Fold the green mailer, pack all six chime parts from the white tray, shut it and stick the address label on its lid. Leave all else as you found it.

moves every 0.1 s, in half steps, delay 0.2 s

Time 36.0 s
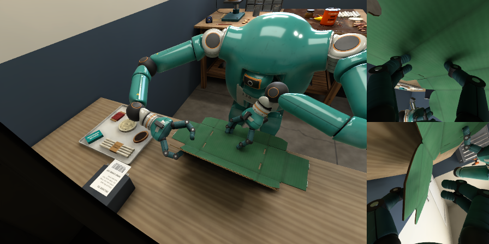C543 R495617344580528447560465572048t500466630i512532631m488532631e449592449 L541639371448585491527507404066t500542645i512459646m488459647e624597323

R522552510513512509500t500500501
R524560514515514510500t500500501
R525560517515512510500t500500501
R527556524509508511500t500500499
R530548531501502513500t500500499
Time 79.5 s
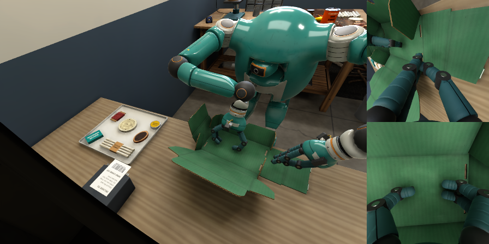C543 R531644364476594475417493555047t500468630i512532631m488533630e488585426 L573631333451582531561557446000t500484641i512481657m488479658e669565342

L508498498467554523500
L509498497467554523500
L507498497470554523500t500481483
L504500501471550521500
L503502499472548522500
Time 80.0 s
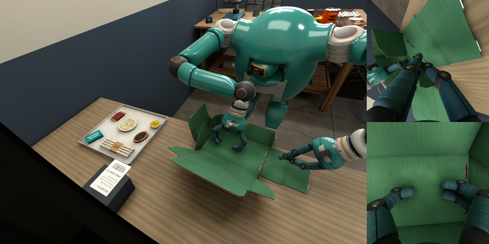C543 R531644364476594475417493555047t500468630i512532631m488533630e488585426 L578629333449580531510541410000t500483641i512481657m488479658e674566344

L503500499472546522500t500480482
L502504501474546523500t500481483
L499506504474546523500
Rt500500502 L491518513483534525500t500483485
L477534526499518526500
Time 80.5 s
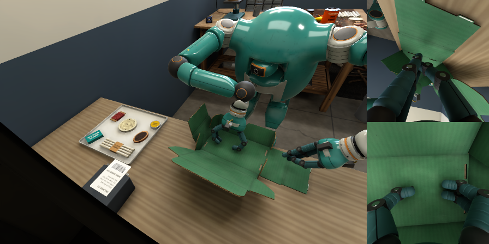C543 R531644364476594475417493555047t500468630i512532631m488533630e488585426 L579629333447578534456510411000t500482641i512480657m488479658e676570345

L477534523506506519500t500482483
L489518509504500508500t500484485
Lt500481482
Lt500482483
Lt500483484
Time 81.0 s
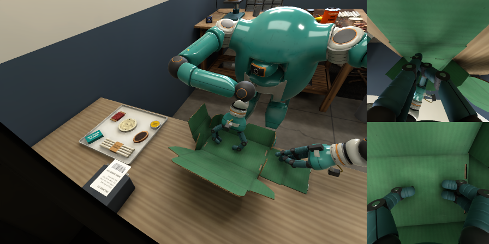C543 R531644364476594475417493555047t500468630i512532631m488533631e488585426 L575635338440570539445500417000t500482641i512480657m488479658e676576345

Rt500499502 Lt500488488i500501500m500499500
Lt500513503i500476500m500476499
Lt500548510i500444490m500445489
Lt500583505i500427478m500429478
Lt500602487i500437474m500437474
Rm500496502 Lt500578477
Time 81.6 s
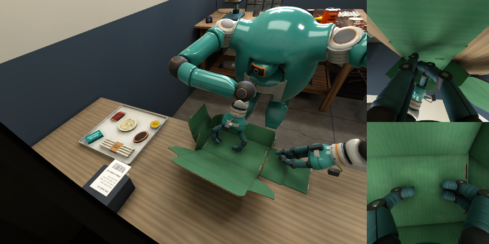C543 R531644364476594475417493555047t500468630i512532631m488533631e488585426 L575635338440570539445500416014t500494644i512463658m488463658e676576345

Lt500550474
Lt500521484i500489491m500489491
hold
L499510512502492504500t500502498
L503524534504480508500m500498497
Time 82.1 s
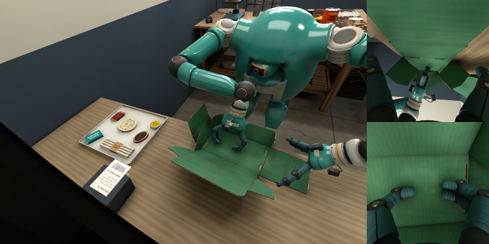C543 R531644364476594475417493555047t500468630i512532631m488533631e488585426 L575635338440570539445500416126t500601626i512401632m488402633e676576345

L500530546503474509500
L486522544503476507500
L472514537502484504500t500501499m500496497e497494498
L461510531502490501500i500500499
L458506512502492501500i500501499m500497496
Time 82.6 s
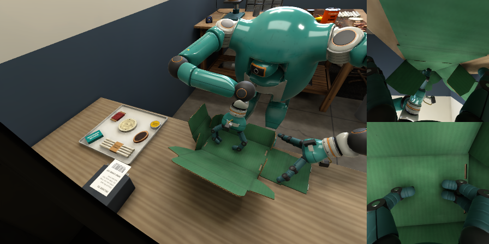C543 R531644364476594475417493555047t500468630i512532631m488533630e488585426 L574640347430565530460499408126t500601626i512397629m488401632e682576348

L463504484503496499500
L466504464504500498500i500498498
L466506464504504498500i500496496
L465504476503514499500
L467504492503526499500
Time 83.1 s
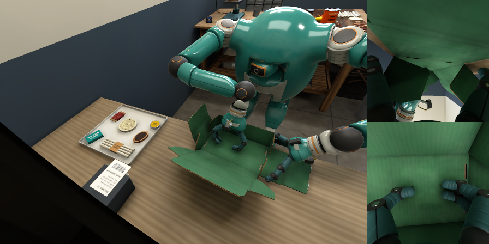C543 R531644364476594475417493555047t500468630i512532631m488533630e488585426 L564641347429564528465501406126t500602626i512401632m488398629e675578344

L471504499501524498500m500499499
L481502499500512500500
Rt500498502 Li500495494
Rt500497502 Li500494493
L492502497498496499500i500494492
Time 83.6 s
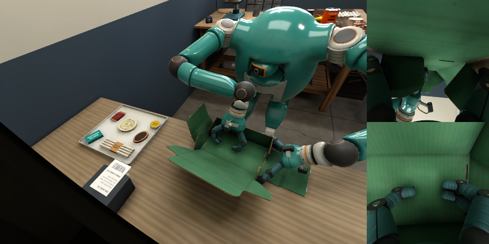C543 R531644364475594475417493555046t500469630i512532631m488532631e488585426 L559642346435564542448503414126t500602626i512401632m488398628e666584342

Li500496495
Li500497497
hold
Rt500496502 Lt500492507i500508503
L491500499498498499500t500488510i500512506
L493498500t500500501
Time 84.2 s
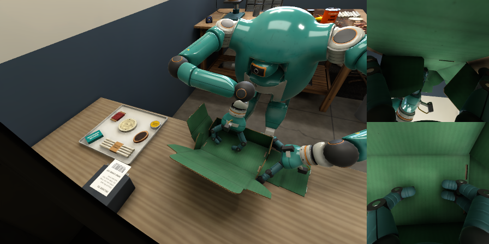C543 R531644364475594475417493555046t500468630i512532631m488532631e488585426 L559641346435563542448503414126t500602626i512399631m488398628e666584342

L494498501498500499500t500504496i500508504
L494498501i500511507
L496496502t500503497i500511508
Rt500496502 L497494501498500499500t500496503i500502501m500503502
Rm500497502 L497494501t500495505i500501500m500503503
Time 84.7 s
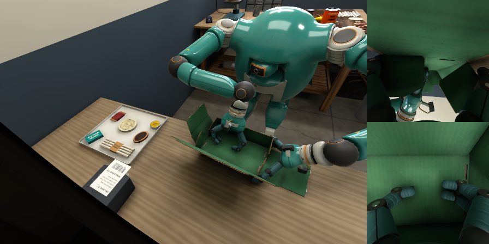C543 R531644364475594475417493555047t500468630i512532631m488532630e488585426 L559641346435564542447502415126t500601626i512414640m488398629e666584342

L497494501499500502500t500495504
Lt500495504i500504502m500503503
Rm500498502 L499496502500502500500t500496502i500505502
L498494503t500498502m500504502
L498494503t500498502
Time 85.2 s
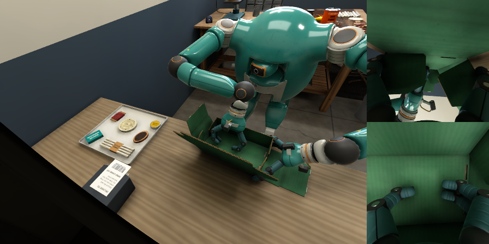C543 R531644364475594475417493555047t500468630i512532631m488532630e488585426 L559640346435564541447501415126t500597629i512416640m488401631e667583342

L501494503498504499500t500498502i500502501
L501494503t500496503i500503502m500501501
L499494502499504502500t500495504i500504503m500502502
Rm500499503 L499494502t500495504i500505503m500503502
Lt500495504i500506503m500504503
